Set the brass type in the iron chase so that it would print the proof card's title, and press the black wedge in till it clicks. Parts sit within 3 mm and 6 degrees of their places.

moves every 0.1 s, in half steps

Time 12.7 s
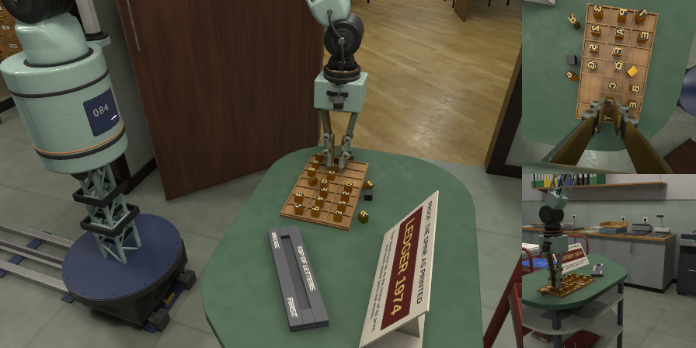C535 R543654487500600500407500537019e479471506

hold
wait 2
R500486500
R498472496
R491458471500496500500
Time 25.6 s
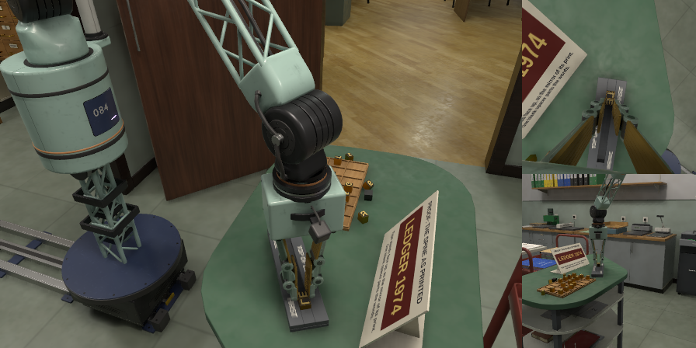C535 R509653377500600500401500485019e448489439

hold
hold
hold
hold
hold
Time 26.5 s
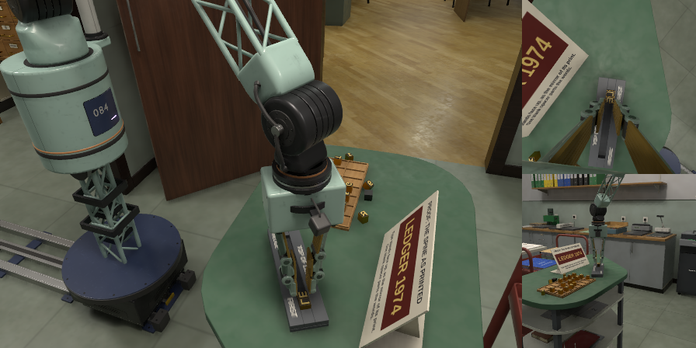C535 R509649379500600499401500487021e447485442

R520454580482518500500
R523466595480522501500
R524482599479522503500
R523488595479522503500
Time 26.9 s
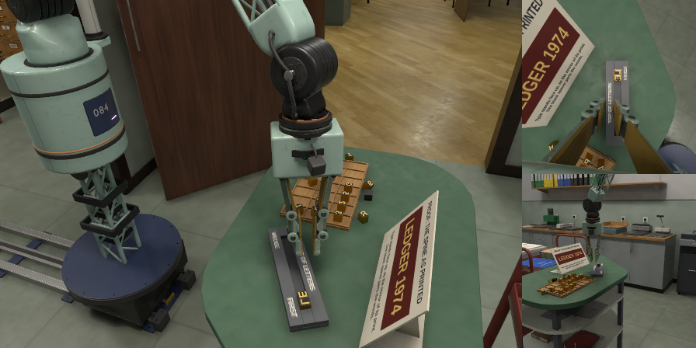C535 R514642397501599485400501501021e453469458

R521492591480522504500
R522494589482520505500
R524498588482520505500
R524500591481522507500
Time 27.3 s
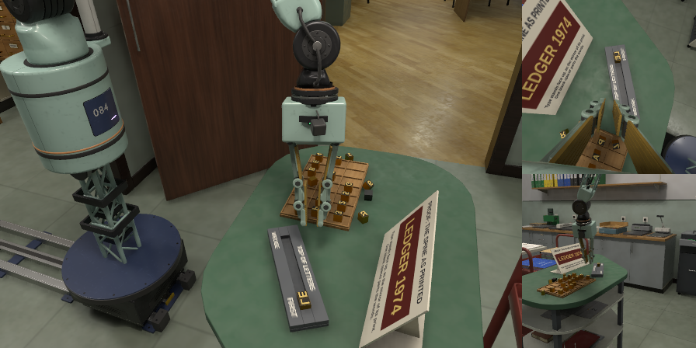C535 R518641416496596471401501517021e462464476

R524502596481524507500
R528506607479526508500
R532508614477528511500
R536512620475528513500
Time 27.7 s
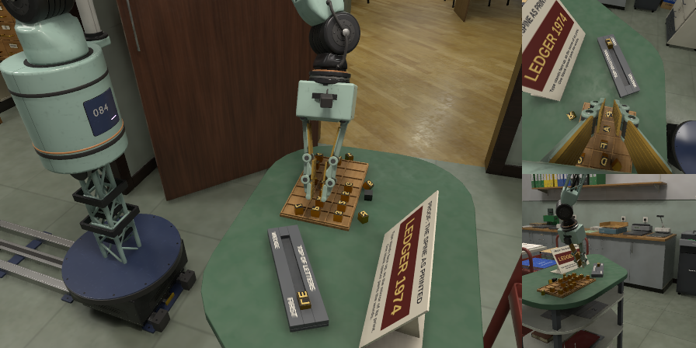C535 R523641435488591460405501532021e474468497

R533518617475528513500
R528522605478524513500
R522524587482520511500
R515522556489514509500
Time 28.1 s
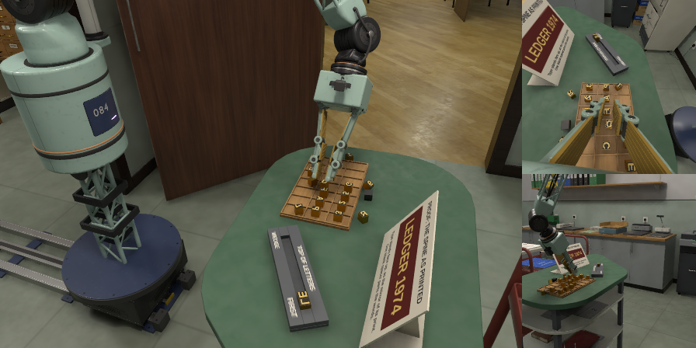C535 R530644458473582450413501549021e487481517

R508520531495508506500
R504514511
R499508504500502500500
hold
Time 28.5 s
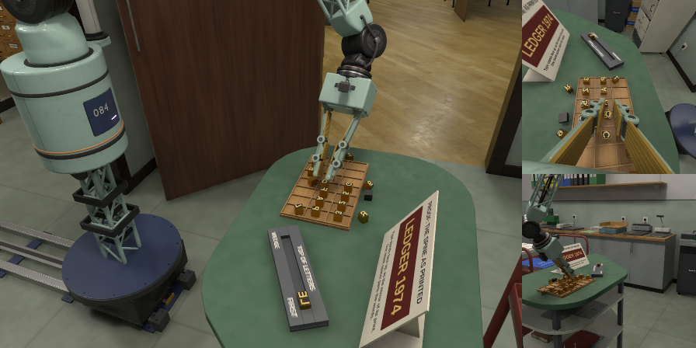C535 R531648464467579448416500554021e490487521

hold
hold
hold
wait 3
R500504500
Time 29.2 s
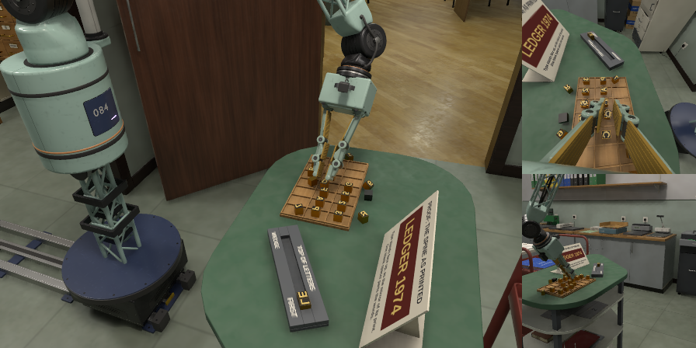C535 R531648464467579448416500554021e490486521

R500510500
R500518500
R500522500
R500520500
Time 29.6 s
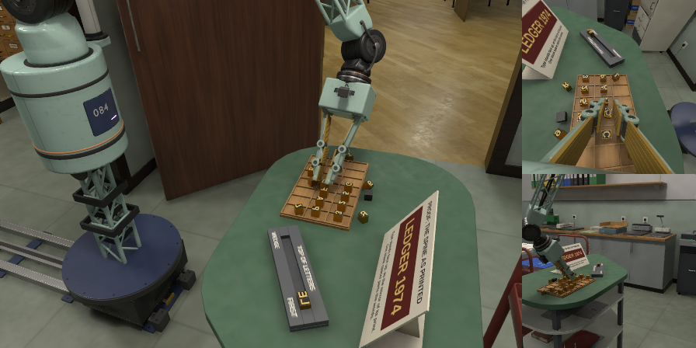C535 R531651464467579448416500554021e491489521

R500514500
R500506500500500500500
hold
hold
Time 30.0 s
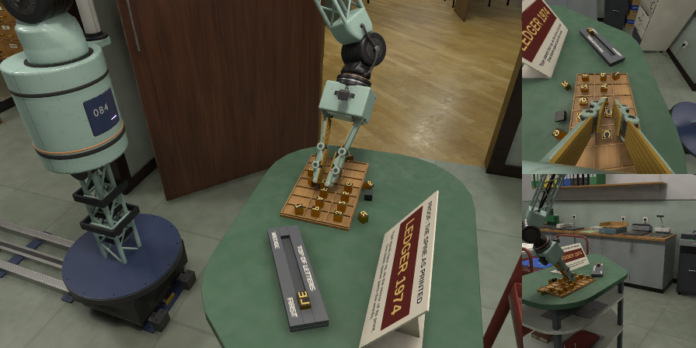C535 R531653464467579448416500554021e491491521

R500500500500500500479
hold
hold
hold
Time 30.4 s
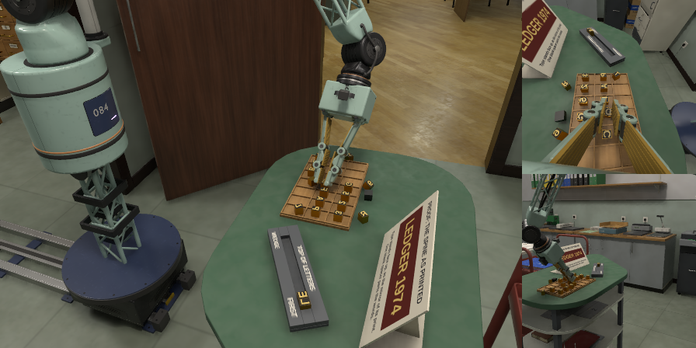C535 R531653464467579448416500554015e491491521

hold
hold
R500490500
R499476499
R499456489500496500500
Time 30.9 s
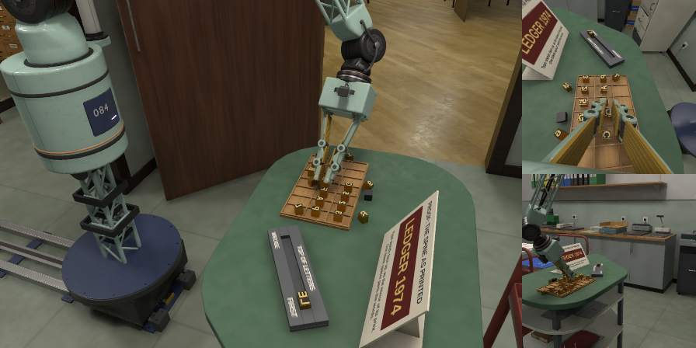C535 R531651464467579448416500554015e491489521

R500442473500490500500
R501444439501480501500
R500460409501470501500
R500482388500462500500
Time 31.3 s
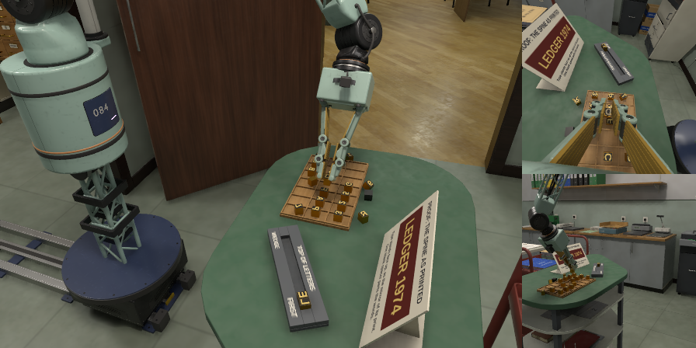C535 R531640449476579444408499538015e485478515

R501496384499458499500
R501508384497456497500
R501518384497456497500
R500528388497458497500
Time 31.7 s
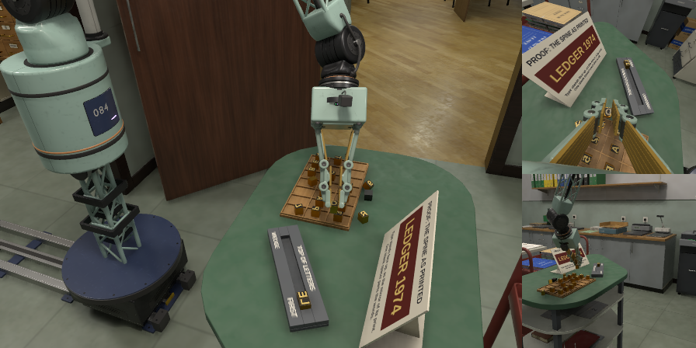C535 R532642424493579439400499509015e479475500

R501534397500460497500
R502540413500466497500
R500540436500474497500
R501534463498484496500
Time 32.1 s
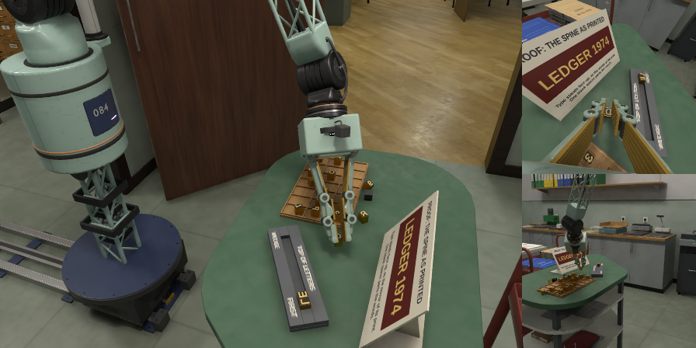C535 R532649409506579439401499489015e475479485

R502524483
R501514496
R501508499
hold
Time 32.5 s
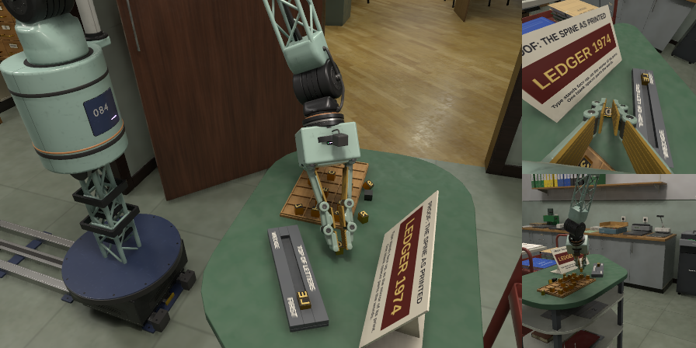C535 R532653406509579439401500486015e475482482

hold
hold
R500504500500498500500
R500508500
R500510500
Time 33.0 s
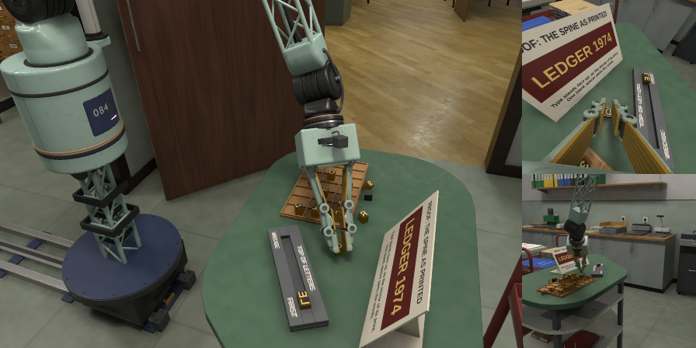C535 R532654406509579439401500485015e475482482

R500510500
hold
hold
hold
R500502500500500500511
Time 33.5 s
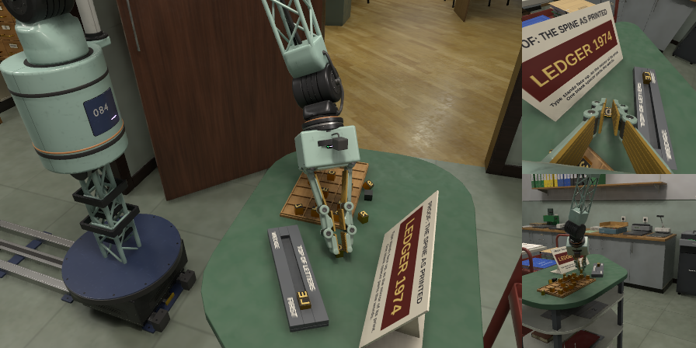C535 R532655406509579439401500485015e476483482

hold
hold
hold
hold
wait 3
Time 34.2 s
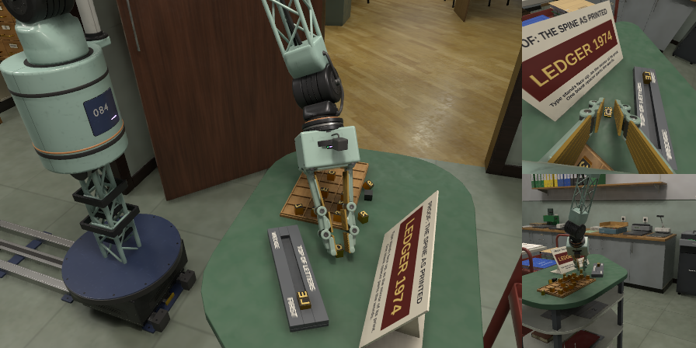C535 R532655406509579439401500485026e476483482

R500486500500502500504
R500476500
R501474499504512501500
R503484500510524501500
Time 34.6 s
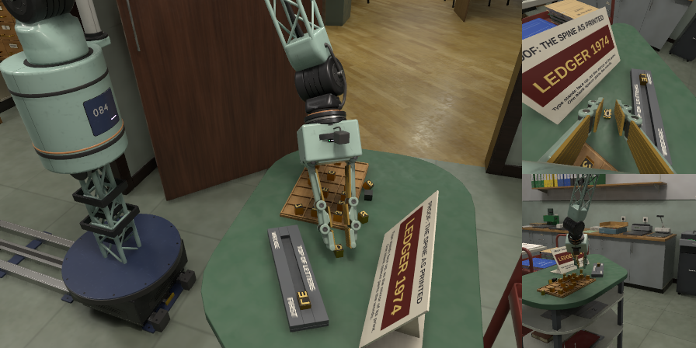C535 R532651406506580440400500491030e475481482

R507492501514532502500
R506494502516534500500
R504496501517536499500
R504496501517540496500
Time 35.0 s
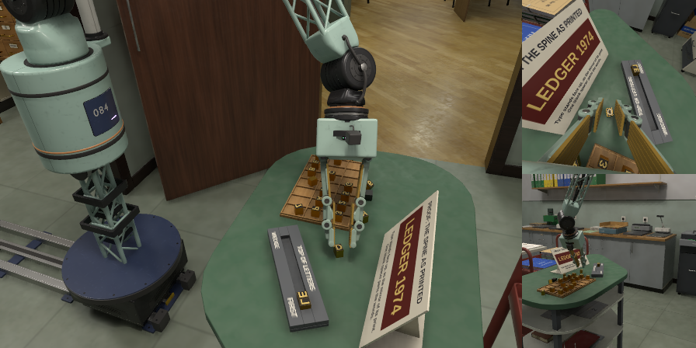C535 R533649406492586450401501517030e475483481

R506498500520546496500
R506500500522552493500
R506500500525560490500
R506498500526570483500
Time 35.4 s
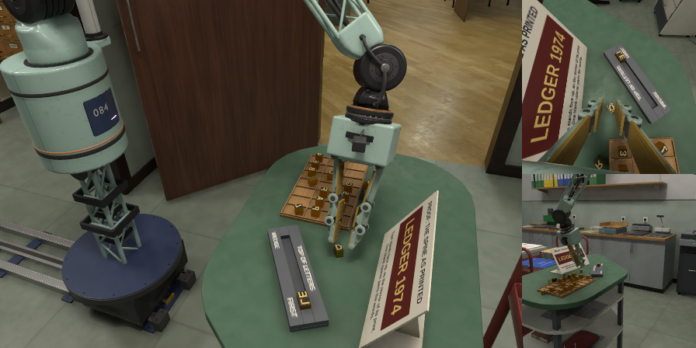C535 R534649407481593470417501555030e475489476

R503502500528580477500
R500506500528584471500
R499504499522580469500
R497504500515572471500
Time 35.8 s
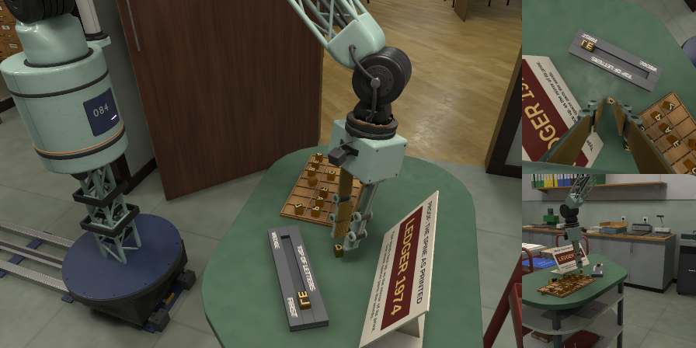C535 R535650407489599494461501592030e469492464

R496504502511556475500
R497508500507536483500
R496506499504520490500
R497504500
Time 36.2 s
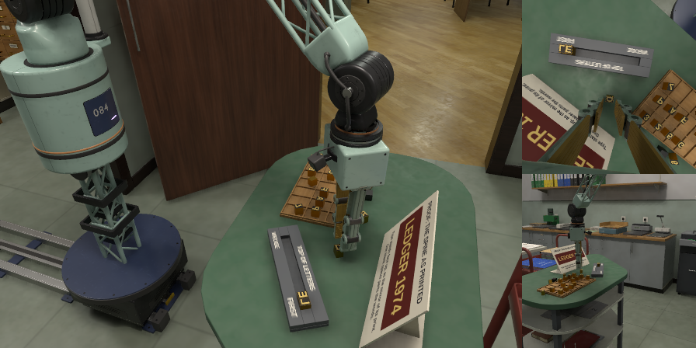C535 R535651407499600499484501599030e464487459

R497500500501502499500
hold
hold
hold
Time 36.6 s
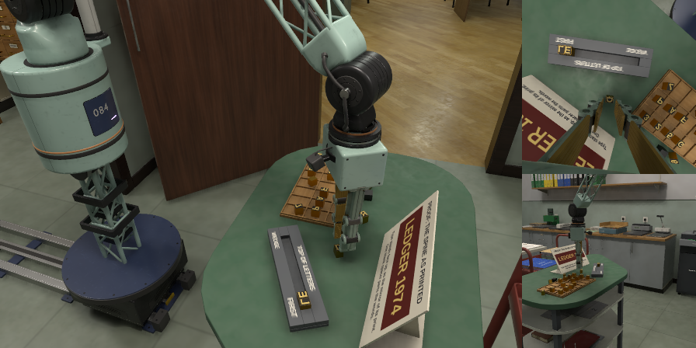C535 R534651407500600500485500599030e464487459

R500506500
R500510500
R500516500
R500520500
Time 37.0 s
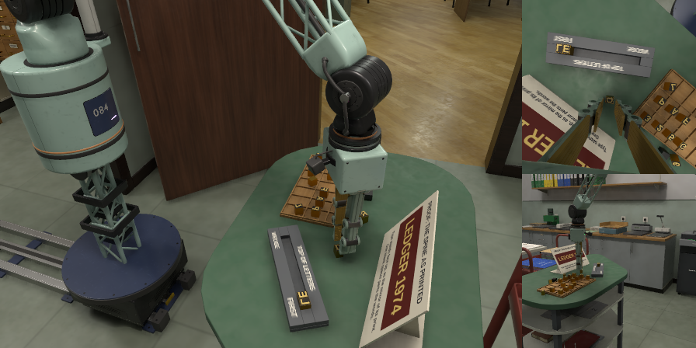C535 R534653407500600500485500599030e464489459

R500520500
R500514500
R500506500
hold
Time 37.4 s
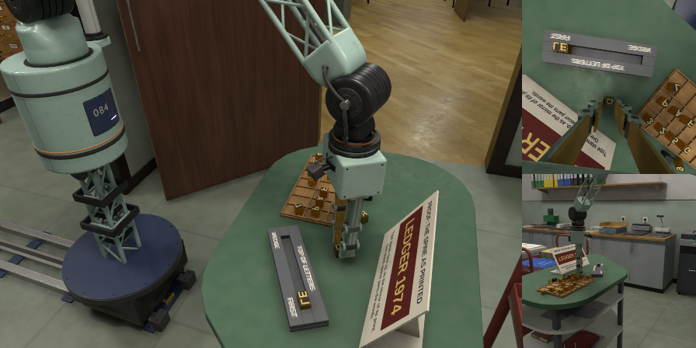C535 R534656407500600500485500599030e465491458

hold
R500500500500500500470
hold
hold
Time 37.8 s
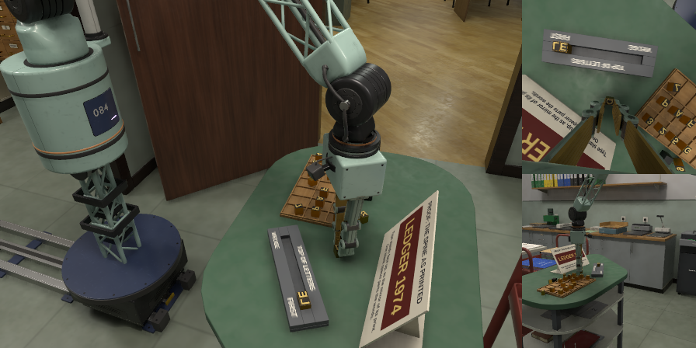C535 R534656407499600500485500599019e465491458

hold
hold
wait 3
R500486500
R497474497500496500500
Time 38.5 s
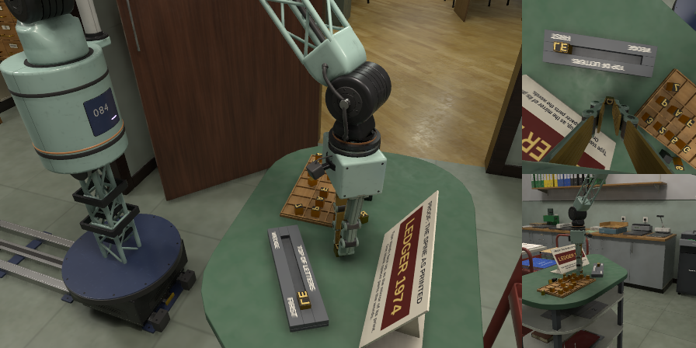C535 R534654407500600500485500599019e465490458

R485460487500476500500
R473458473501454499500
R464464463503438500500
R458474460501432501500
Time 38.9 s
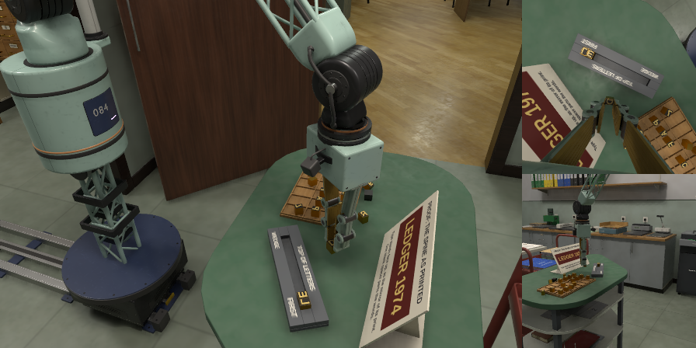C535 R529647402501600500456500590019e460483456

R458488457501428501500
R456488456499426501500
R456490456499426501500
R456494459499426501500
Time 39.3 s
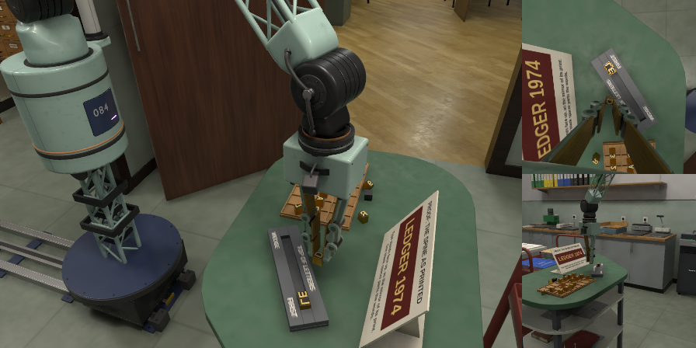C535 R519644392500600500413500548019e454481451

R456496456499426501500
R458502457500428500500
R459506461500432500500
R468508469499446501500
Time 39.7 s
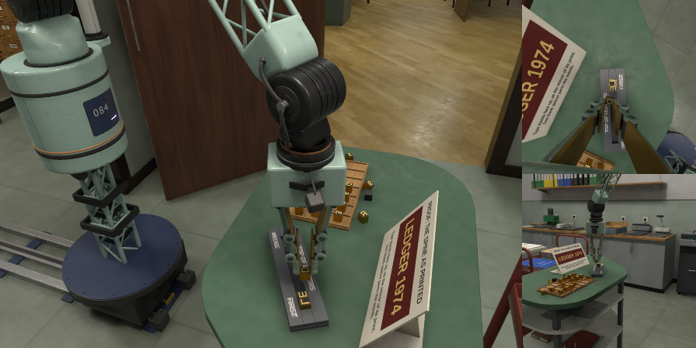C535 R510645384501600501400501499019e448480445

R480510480499466501500
R490510491499482501500
R496506496499492501500
R499500499
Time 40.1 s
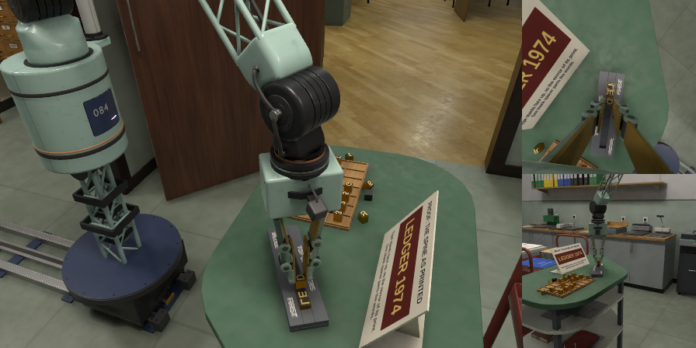C535 R508646382500600500401500486019e447482443

hold
R500500500500498500500
hold
hold
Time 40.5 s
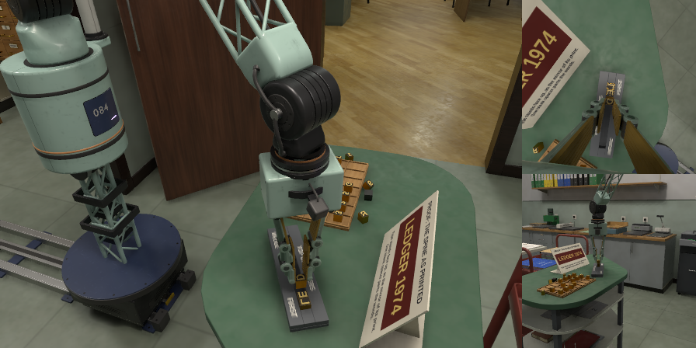C535 R508646382500600500401500485019e447482443

R500506500
R501512499
R501520499
R500524500
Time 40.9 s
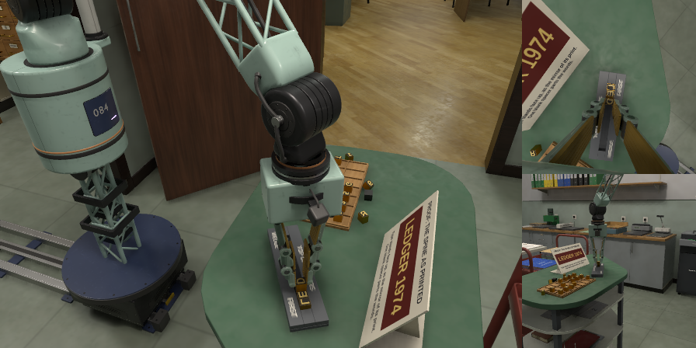C535 R508649382499600500401499485019e448484442

R500522500499500499500
R500518497
R500512497
R500512497
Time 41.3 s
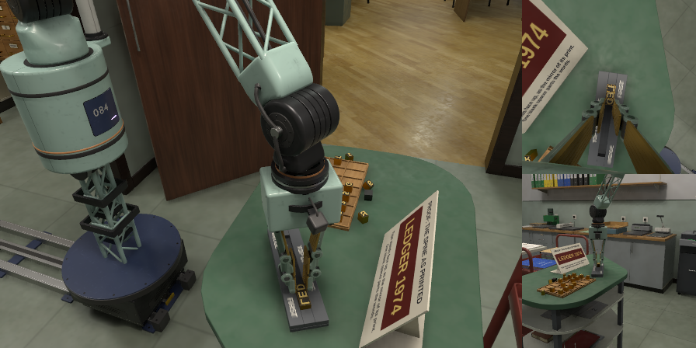C535 R508653381500600500401500485019e448486441

hold
hold
R501502499500500500511
hold
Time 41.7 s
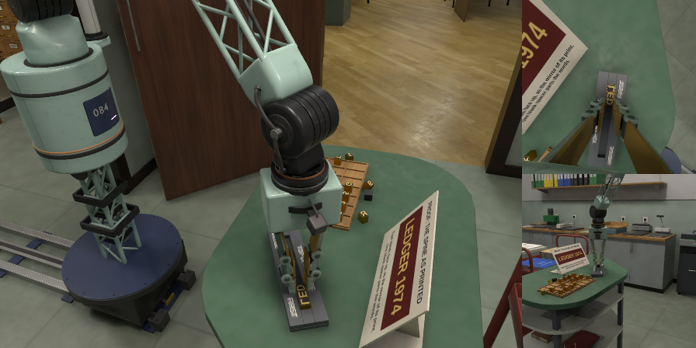C535 R508653381500600500401500485024e448487441

hold
hold
hold
hold
R500486500
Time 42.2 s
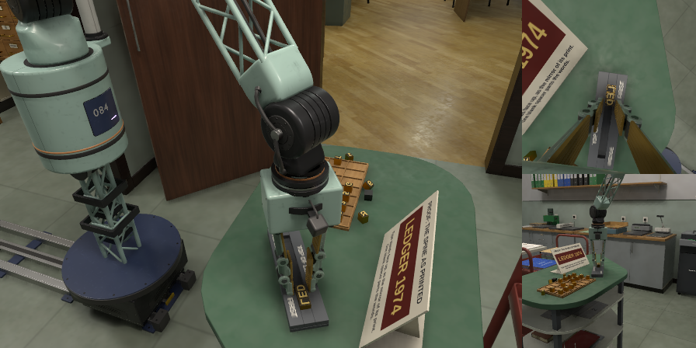C535 R508653381500600500401500485030e448487441

R502472504
R513456528500504500500
R526454558500510500500
R541460590501516501500
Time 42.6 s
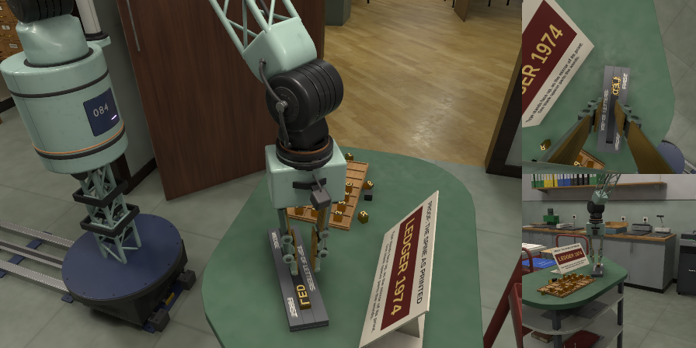C535 R512645389501600499400501490030e449480446

R553470609501520501500
R558484618501522501500
R557492623501522501500
R558498621501522501500
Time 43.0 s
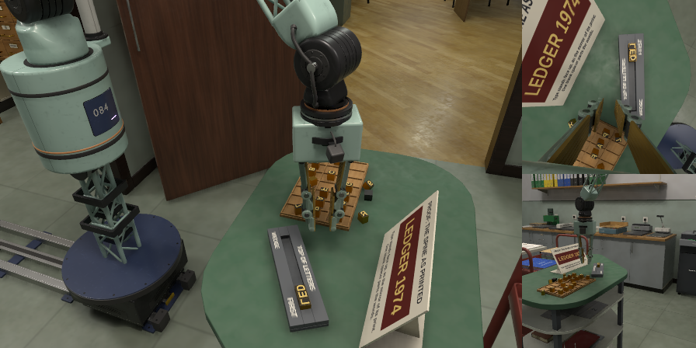C535 R524641414500600499400501507030e457472461

R558500621503522500500
R557506623503522500500
R557508620503522500500
R557514620503520500500
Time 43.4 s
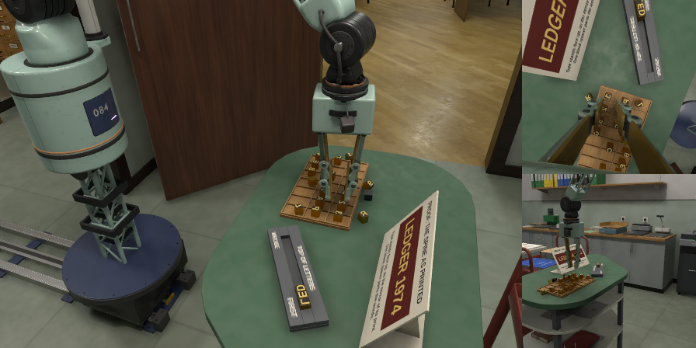C535 R537643440500600499403500523030e466470477

R555516616503520500500
R550520606503518500500
R542524588503516500500
R527522556504510498500
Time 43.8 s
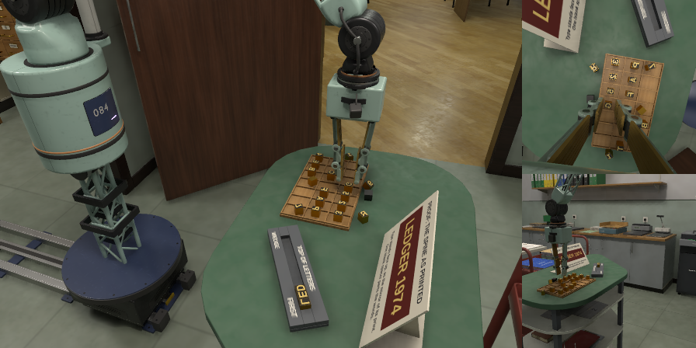C535 R547647461499600499407500536030e475473491

R514518529504506498500
R505510510
R502506504
hold
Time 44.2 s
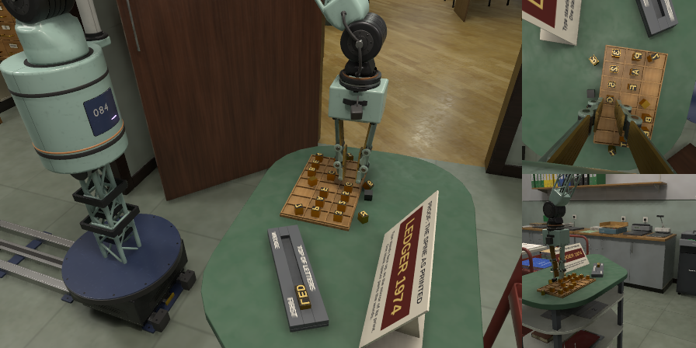C535 R548649463499600500407500537030e477475493

hold
hold
R500504500
R500510500
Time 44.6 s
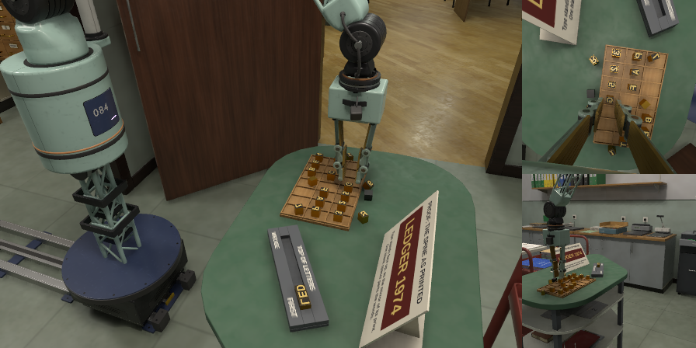C535 R548649463500600500407500537030e476475492

R500518500
R500520500
R500518500
R500512500499498499500
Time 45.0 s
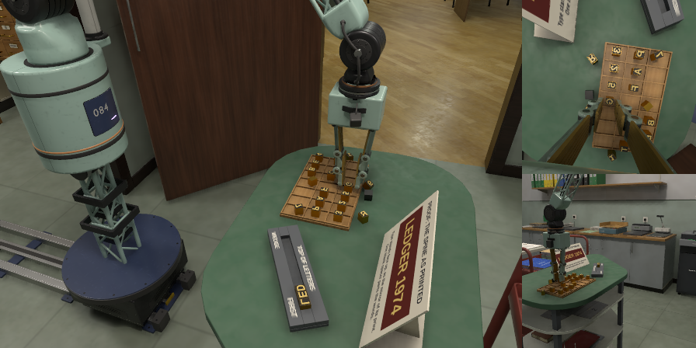C535 R548653463500600500407499537030e478478492

hold
hold
hold
R500500500500500500470
hold
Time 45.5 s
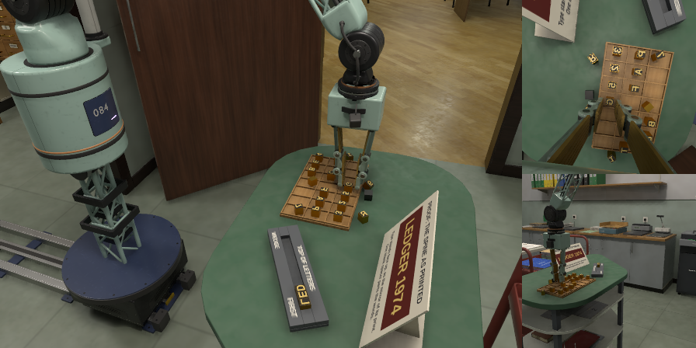C535 R548654463500600500407500536030e478478492

hold
hold
hold
hold
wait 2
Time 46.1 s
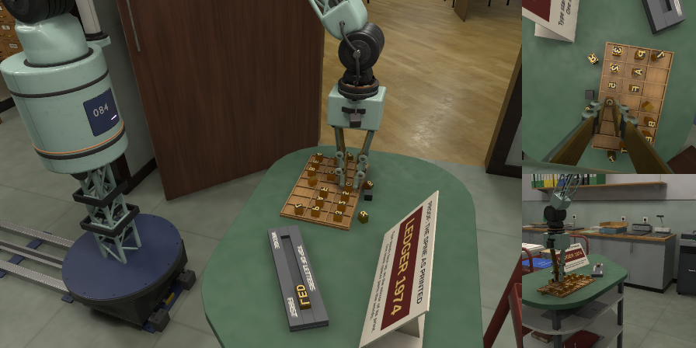C535 R548654463500600500407500536019e478478492

R500488500
R498474496
R489456477500496500500
R474450451501490501500
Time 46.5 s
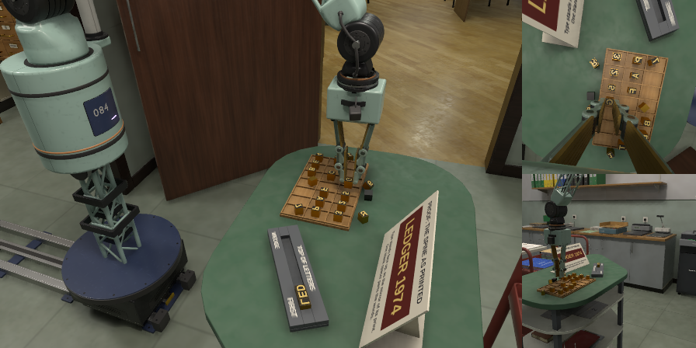C535 R547649461500600499406501535019e476474492

R457456419501486501500
R447466397501482501500
R442478387501478501500
R441486383500478500500
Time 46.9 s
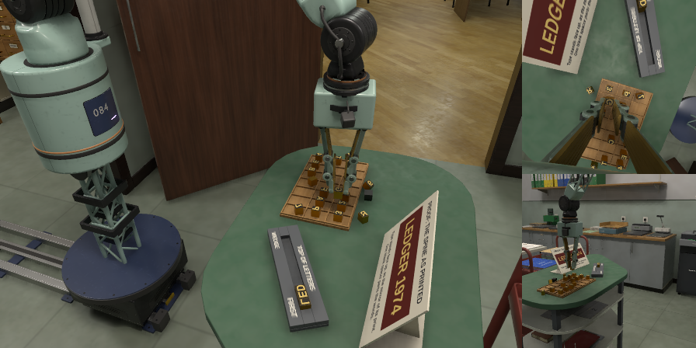C535 R535641438501600501402500520019e467469479

R441492383499478501500
R441496383499478501500
R442500384496478502500
R441504383497480500500
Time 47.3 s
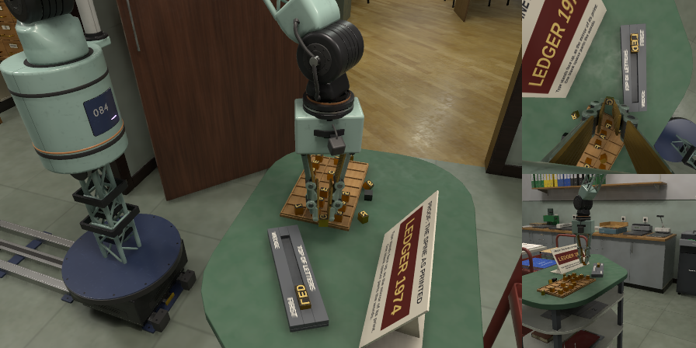C535 R524640417500600502400500506019e457470464

R439508385497480500500
R441514389497480500500
R449516401497482500500
R458518418494484500500
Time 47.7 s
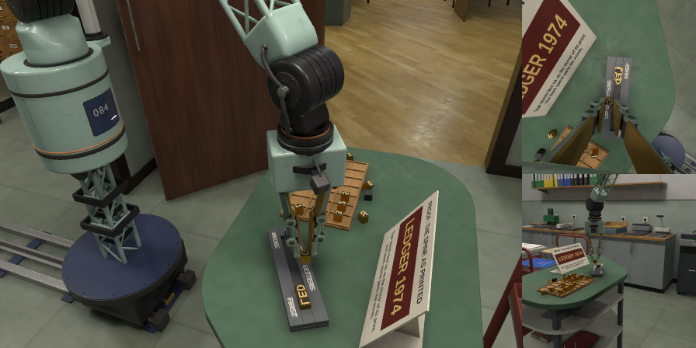C535 R512642394500600502400501491019e449475449

R473520446496490502500
R487516472496494502500
R495510490
R499504499497500500500
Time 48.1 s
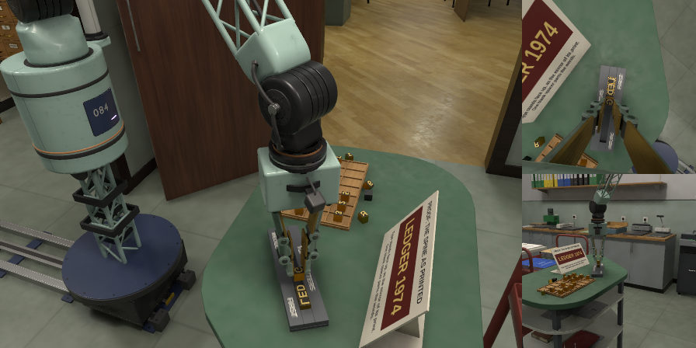C535 R508646386500600501401500485019e447479444

R500502500
hold
hold
R500506500
R500512500
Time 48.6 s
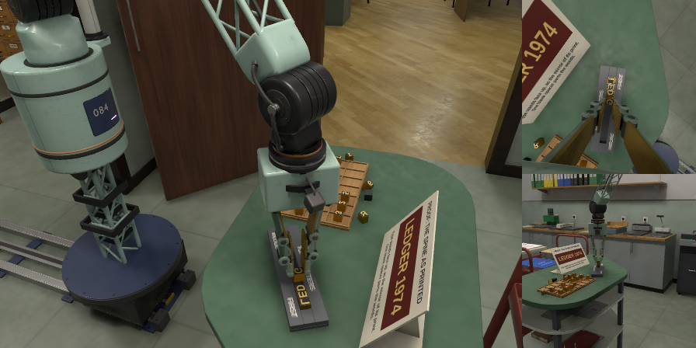C535 R507646386500600500401500486019e447480444

R500522500
R500524500
R501522499499500499500
R503516497
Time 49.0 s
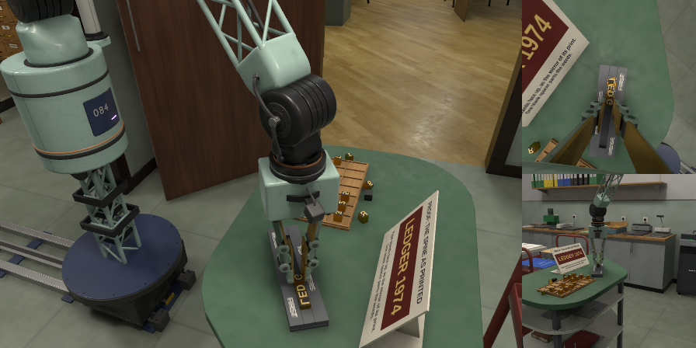C535 R508651385500600500401500486019e448483443

R500514497
R500512497
R500506500
R500502500
